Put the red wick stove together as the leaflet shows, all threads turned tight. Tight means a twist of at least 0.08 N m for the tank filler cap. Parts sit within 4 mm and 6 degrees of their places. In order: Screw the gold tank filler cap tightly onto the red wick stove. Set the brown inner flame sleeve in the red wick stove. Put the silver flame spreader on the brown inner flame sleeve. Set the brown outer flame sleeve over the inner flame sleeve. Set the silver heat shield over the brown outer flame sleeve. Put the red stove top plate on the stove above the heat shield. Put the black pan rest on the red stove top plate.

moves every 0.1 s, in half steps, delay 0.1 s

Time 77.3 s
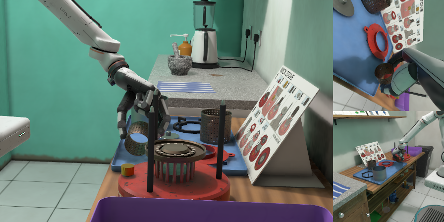C513 R486601588494583445600503494066t521521677i534609678m509608678r486560580l469559572e374480621

R502496510536512506500t501526496i499487498
R502496510538510505500
R500496510537510504500
R500496510537508504500
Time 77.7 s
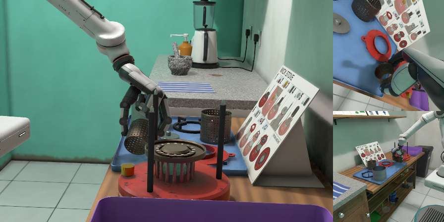C513 R486600592486594469599510487067t521521677i534609678m509609678r486561579l469559572e374480618

R499498508537506504500
R499498508537504504500
R498498511537500502500
R498500511538496499500
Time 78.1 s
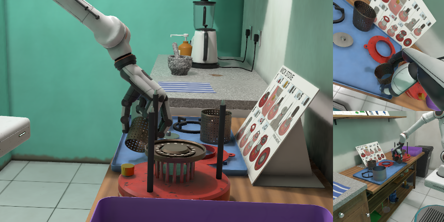C513 R487600595483598496598516486067t521521677i534609678m509609678r486561579l469559572e376481615

R498500511540494499500
R498500511540494497500
R498500511538492495500
R498502511538488495500
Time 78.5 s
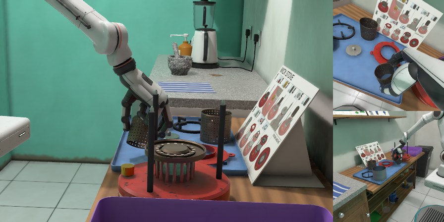C513 R487600599484596522598518495067t521521677i534609678m509609678r486561579l469559572e379483610

R496502511538486495500
R498502511537486493500
R498502511537486493500
R498504511535486494500
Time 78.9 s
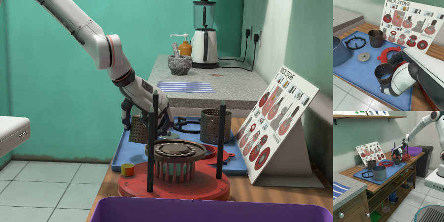C513 R487600603485588545599512510067t521521677i534609678m509609678r486561579l469559572e385486603

R496506511535486494500
R496512511532486494500
R497524507526490497500
R497532507520494498500
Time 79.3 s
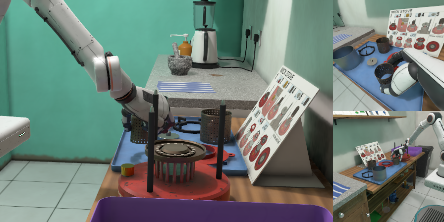C513 R488601606483577562597503523067t521521677i534609678m509609678r486561579l469559572e394493595

R496530503512496500500
R496520503
R498512500
hold
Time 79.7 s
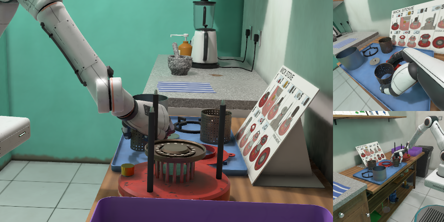C513 R487607607481570569596500526067t521521677i534609678m509609678r486561579l469559572e400499591

R498500500t502525496m499488497
hold
hold
R498500500
hold
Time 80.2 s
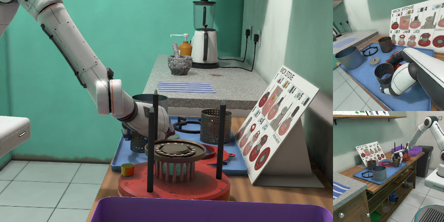C513 R487608607481570569597500526067t521521677i534609678m509609678r486561579l469559572e400499591

R498498500
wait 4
R498498502
hold
hold
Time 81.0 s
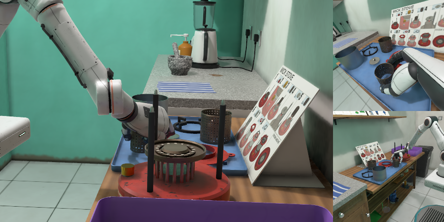C513 R487608607481570569597500526067t521521677i534609678m509609678r486561579l469559572e400499591

hold
R498500500
R498504500
R498508500
R500508500
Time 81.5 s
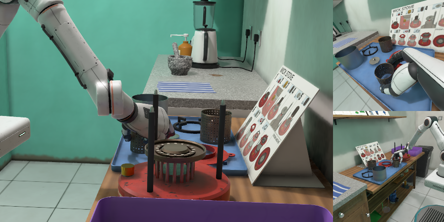C513 R487609607481570569597500526067t521521677i534609678m509609678r486561579l469559572e400499590

R500508500
R498508500
R498508500
R498508500
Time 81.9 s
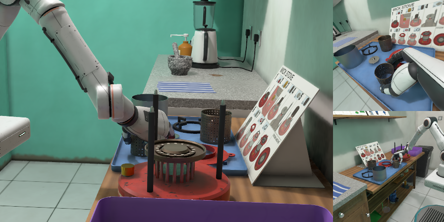C513 R487611607481570569596500526067t521521677i534609678m509609678r486561579l469559572e401501590

R498510500
R498496500
hold
Rt501527495i498487498m500488497
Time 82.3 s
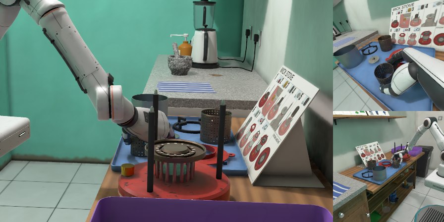C513 R488611607482570569596500526067t522521677i534609678m509608678r486561579l469559572e402501590

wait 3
Rt500515498i499493499m500493498
Rt500501500i500499500m500499500
Rt500499500i500501500m500501500
Rt500499500i500502500m500502500
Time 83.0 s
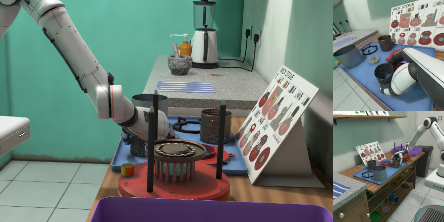C513 R487611607481570569597500526069t522519677i534610678m509609678r486561579l469559572e401501590

Rt500499500i500502500m500502500
Rt500498500i500503500m500502500
Rt500493500i500507500m500508500r500499502l500499502
Rt500491500i500511500m500512500r500497509l501497508
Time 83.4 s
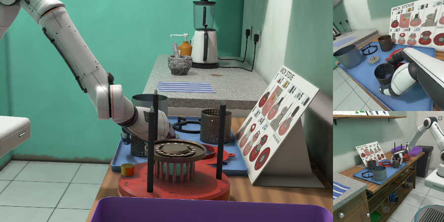C513 R487611607481570569597500526074t522517677i534613678m509612678r486561579l469559572e401501590

Rr500498506l500499506
Rt500497500r500496506l500499503
Rr500497505l500500502
hold
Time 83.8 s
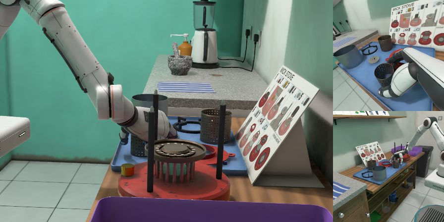C513 R487611607481570569597500526093t521509677i534623678m509623678r486556588l469557579e401501590

Rr500500503l501500502
Rr500501502l501500502
Rl500500502
R498496500t500501500r500501502l500500502
Rl500500502
Rl501499502
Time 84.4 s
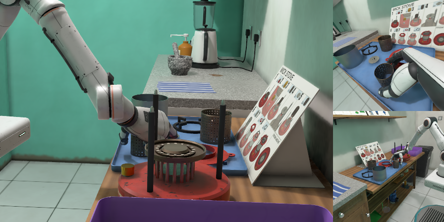C513 R487611607481570569597500526093t521509677i534623678m509623678r486557593l469556583e401501590

R498496500496500499500
R496494503487500496500
R497490505479500494500
R495486507472500491500
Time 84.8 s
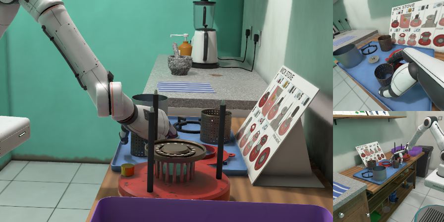C513 R487611607482573566597500526092t521510677i534623678m509623678r486557594l470556584e400499591

R495484509468500490500
R495486509463500488500
R495486509461500489500
R496486511464500490500
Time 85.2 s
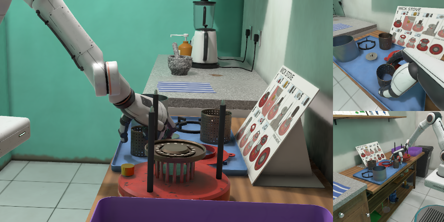C513 R487609608488588547597500526092t521510677i534623678m509623678r486557594l470556584e392490600

R496488511464500490500
R495488509464500490500
R495488509468500490500
R495490507472498491500
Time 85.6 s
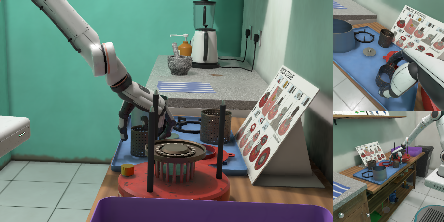C513 R487607608494598521597500525092t521510677i534623678m509623678r486557594l470556584e382484609

R495492507476498492500
R497494505481500495500
R496496503487500498500
R498496502494500499500
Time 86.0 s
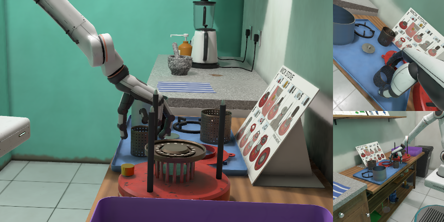C513 R487606609500600503597500526092t521510677i534623678m509623678r486557594l470556584e375481614

R498498500498500498500
R498498500
hold
hold
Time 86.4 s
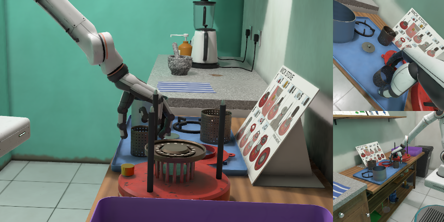C513 R487605609500600500597500526092t521510677i534623678m509623678r486557594l470556584e374481614

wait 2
Rt500505500i500495500m500495500
Rt500510500i500489500m500489500
Rt500512500i500488500m500488500
Rt500511500i500488500m500488500
Rt500509500i500495500m500495500
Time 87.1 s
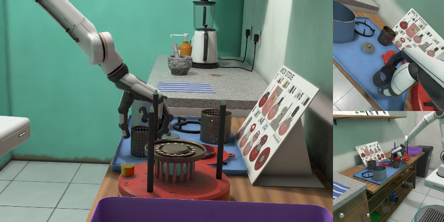C513 R487605609500600500597500526073t521519677i534613678m509613678r486557594l470556584e374481614

Rt500502500i500499500m500499500
Rt501514498i499494499m500494498r500501497l500500497
Rt502525495i498488498m500488496r500500496l501500496
Rt502529495i498486498m500486496r500500496
Rt502531494i499483497m500484496r499500496l501501496
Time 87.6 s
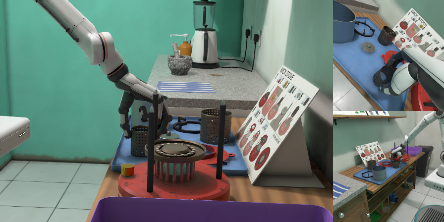C513 R487605609500600500597500526066t522522677i534610678m509609678r486557591l470556582e374481614

Rr499500496
Rt502529495i498484498r500500496l501501497
Rr500501496l500501497
Rt502528495i498485498m500486497r500501496l500501497
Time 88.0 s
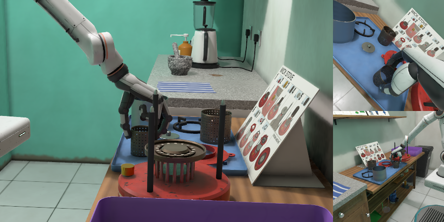C513 R487605609500600500597500526065t521522677i534609678m509609678r486557587l470557578e374481614

R498494498t502527495i498486498r500501496l500501497
R500482498t502526496m500487497r500501497l500501497
R501462496498502500500i498487498r500502497
R511446484498506500500t502525496r499502498l500501499
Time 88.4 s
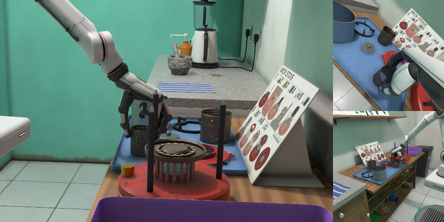C513 R487604609500600500597500526065t521522677i534609678m509608678r486558582l469558574e374480615

R528436463500512500500r499502499
R541434444500518500500t502524496m500488497r499502499
R546434439500520500500
R548434439500522500500
